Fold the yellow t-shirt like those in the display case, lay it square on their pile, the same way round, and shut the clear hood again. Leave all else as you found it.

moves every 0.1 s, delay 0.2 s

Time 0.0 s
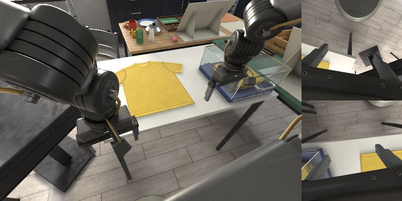C548 R568600351500600500408500461110e607492319 L474591294500600500408500461110e418494285 E477548

hold
E490498
E465495
E431490
E401485
E386482
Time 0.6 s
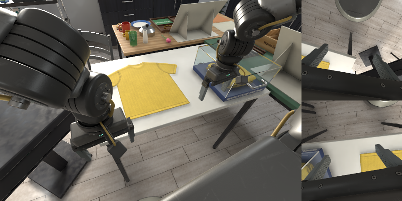C548 R559600356500600500411500454110e600492327 L469592291500600500411500454110e414494279 E472547

E390483
E411486
E445492
hold
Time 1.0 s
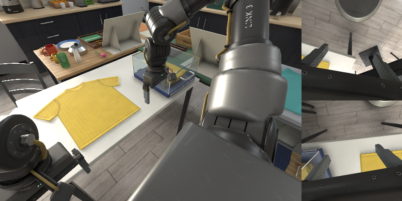C543 R497601368500600500442500419110e546494361 L446593271500600500442500419110e402495235 E446543

hold
hold
hold
hold
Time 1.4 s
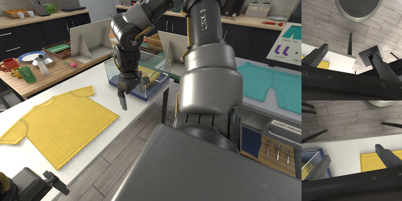C542 R478602367500600500453500412110e528494366 L441593263500600500453500412110e402496221 E438542

hold
R497497494 L497498496
R494494488 L493496492
R489491480e493498498 L488494486
R485488473e491499499 L484493481
R483485468e488498499 L480491477
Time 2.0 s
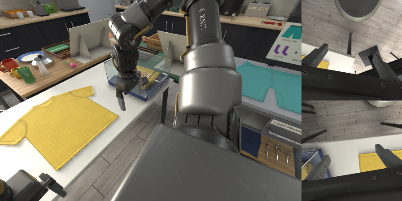C542 R477601365500600500453500412110e527493364 L440593262500600500453500412110e401495219 E438542

R481483464e484496497 L478489475
R480482462e480492493 L477489474
R480482462e476483484 L477489474
R481484465e474468467 L478489475
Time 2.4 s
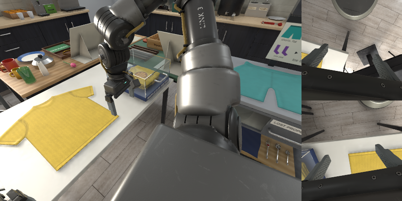C542 R470595352500600500453500412110e522492364 L432589252500600500453500412110e396493207 E438542

R487489477e482470467 L479490476
Re493485482 L486493483
L494497493
hold
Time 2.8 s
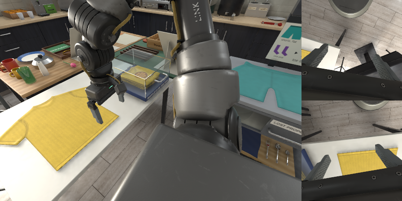C542 R463589338500600501453501412110e512482353 L423585242500600500453500412110e392492192 E438542

hold
hold
R499496498 L499497498
R500490498e500491500 L500490499e500490500
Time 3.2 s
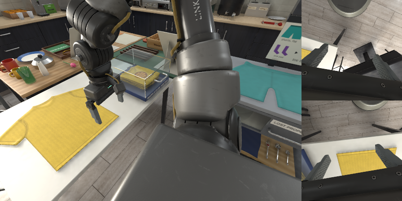C542 R463589338500600500453500412110e512481352 L421584240500600500453500412110e392491188 E438542

R501482500e499482500 L501482500e500482500
R501476501e501476499 L501476501e501476500
R500474500e503476498 L500474500e502476498
R500474499e502477498 L500474500e501477498
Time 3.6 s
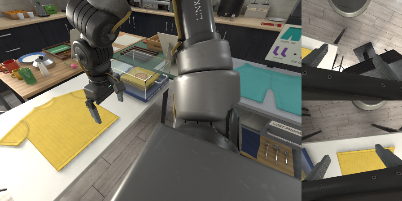C542 R463588338500600500453500412110e513481352 L421583240500600500453500412110e392491189 E438542

R500478499e500479500 L500479499e500479500
R500480500e499479500 L500480500e500479500
R500480501e499479501 L500480501e500479500
R500481501e499480501 L500481501e499480501
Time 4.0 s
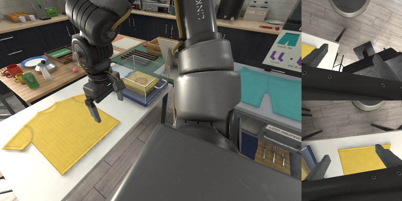C542 R463586338500600500453500412110e513480352 L421582240500600500453500412110e392490188 E438542

R500486500e496482503 L500486499e497483503
R500493499 L500493499
hold
hold
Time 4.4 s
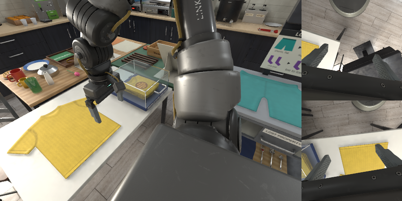C542 R462588338500600500453500412110e512480352 L421583240500600500453500412110e392491189 E438542

hold
hold
hold
B500500495
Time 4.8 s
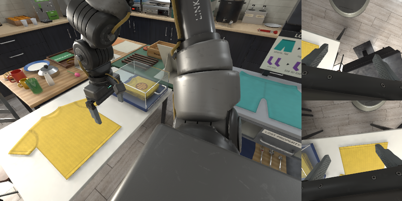C542 R463588338500600500453500412110e512481352 L421584240500600500453500412110e392491189 E438542

B500500486
B500500475
R502500501 B500500465
B500500456
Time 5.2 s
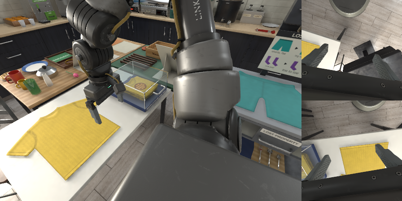C542 R463588338500600500453500412110e513481352 L421584240500600500453500412110e392491189 E438542

L501499501 B500500447
R501500501 B500500440
L500500501 B500500434
B500500429
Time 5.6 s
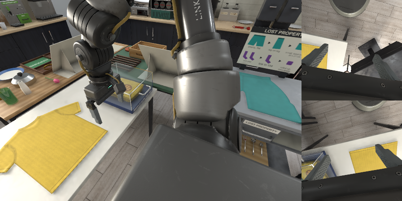C542 R463588338500600500453500412110e512481352 L421584240500600500453500412110e392491189 E438542

B500500424
B500500421
B500500420
B500500420
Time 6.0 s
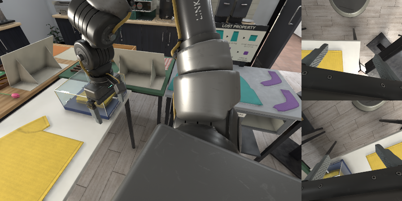C542 R463588338500600500453500412110e513481352 L421584241500600500453500412110e392491189 E438542

B500500420
B500500423
B500500427
B500500430
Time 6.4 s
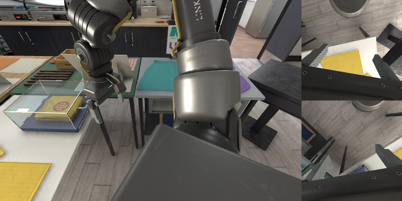C542 R463588338500600500453500412110e513481352 L421584241500600500453500412110e392491189 E438542

B500500436
B500500445
B500500453
B500500461
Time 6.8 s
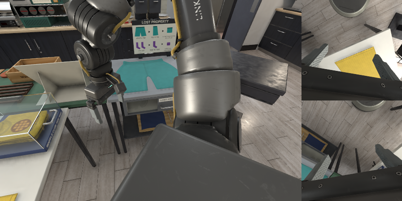C542 R463588338500600500453500412110e516481352 L421584241500600500453500412110e391491192 E438542

R499499499 L500500499 B500500471
B500500480
B500500490
R499500499 L500500498 B504500498
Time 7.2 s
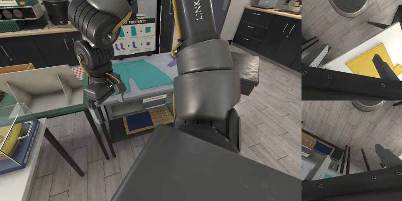C542 R463588338500600500453500412110e513481352 L421584241500600500453500412110e392491189 E438542

B513500501
L498500500 B525500501
B537500501
B547500501
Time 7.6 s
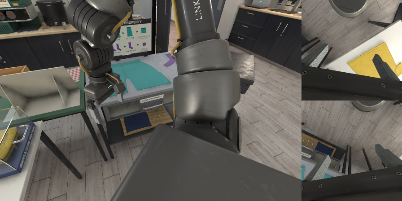C542 R462588338499600500453500412110e511481353 L421583240499600500453500412110e391491190 E438542

B555500501
B561500501
B564500501
B565500500
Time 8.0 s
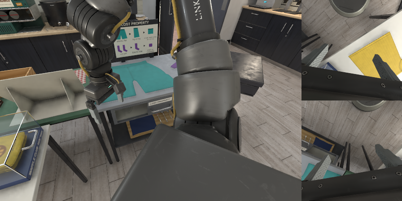C542 R463588338500600500453500412110e509481354 L421583240500600500453500412110e389491190 E438542

B563500500
B560500501
B553500501
B546500500
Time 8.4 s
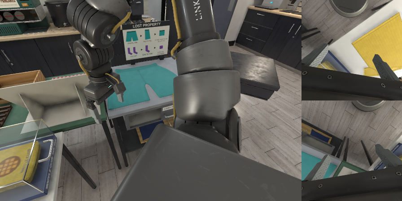C542 R463588338500600500453500412110e509481354 L421584240500600500453500412110e389491191 E438542

B536500500
B523500501
B512500501
B503500506
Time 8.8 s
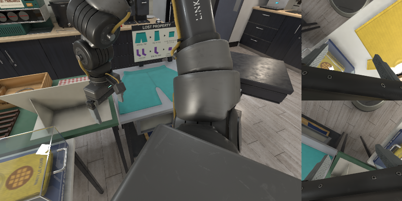C542 R463588338500600500453500412110e513481352 L421584240500600500453500412110e393491189 E438542

B500500519
R501499498 B499500536
R497500499 L498501498 B499500551
R496500499 B500500562
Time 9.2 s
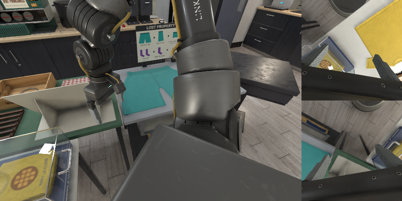C542 R462588338500600500453500412110e512481352 L421583240500600500453500412110e391491189 E438542

R498500498500499500500 B500500567
B500500567
B500500563
R501499500 B500500552
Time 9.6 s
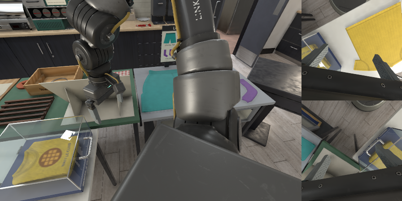C542 R462588338500600500454500411110e513481352 L421584240500600500453500412110e392491189 E438542

B500500539
R500500502 B500500523
hold
R503500501500501500500 L501499502
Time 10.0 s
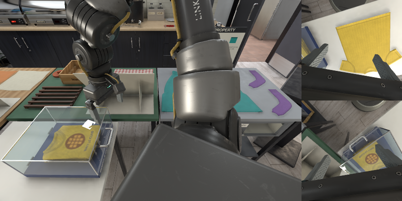C542 R462588338500600500454500411110e511481352 L421584240500600500453500412110e392491188 E438542

hold
hold
hold
hold
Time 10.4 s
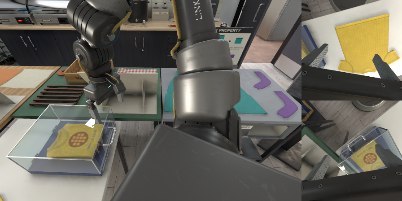C542 R463588338500600500453500412110e512481352 L421583240500600500453500412110e392491189 E438542

hold
hold
E502500
E515502
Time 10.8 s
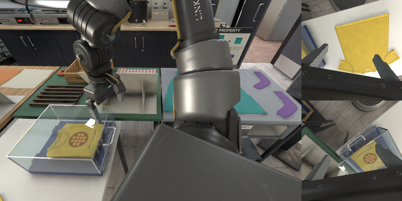C542 R463588338500600500453500412110e513481352 L421584240500600500453500412110e392491189 E438542

E542508
E576514
E607520
E628524
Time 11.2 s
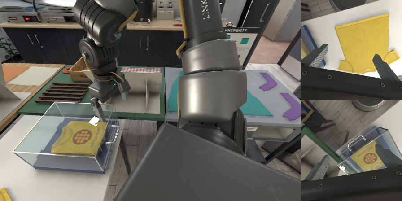C543 R469588340500600500448500414110e519480351 L421583245500600500448500414110e390491195 E441543

E635525
E627523
E604519
E571513
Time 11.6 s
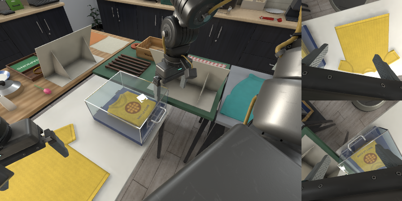C548 R525586342500600500414500450110e575479328 L438582282500600500414500450110e386489253 E470548

hold
hold
hold
hold
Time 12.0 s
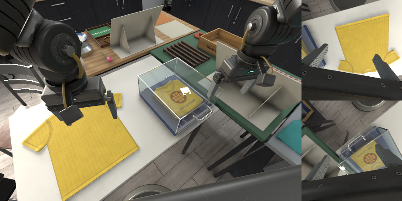C552 R563585326500600500401500485110e605477295 L460580302500600500401500484110e402488294 E491552

hold
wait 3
R502499500
R505498501501501500500
R508496502502501501500
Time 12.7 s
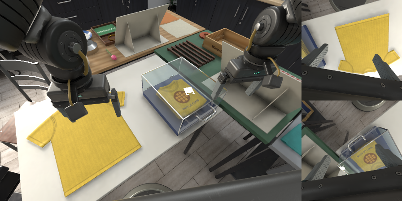C552 R565585325500600500401500486110e606477293 L461580302500600500401500486110e403488296 E492552

R512494502502501501500
R516493502503501501500e511498484
R518493503504502501500
R520492502504502501500
